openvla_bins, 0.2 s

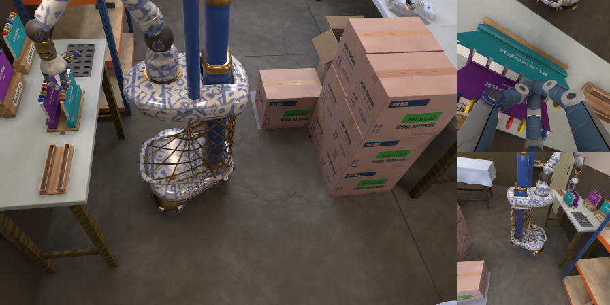R -648 -258 1377, -4 58 81, 13 81 -58, 0, tips 0 -7 148, 7 4 148, -7 4 147. Base. Camera 1915, 6 -59 -80

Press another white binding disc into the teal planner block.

128 130 131 128 128 128 0 128 128 128 128 128 128 128 128 128 128 128 128
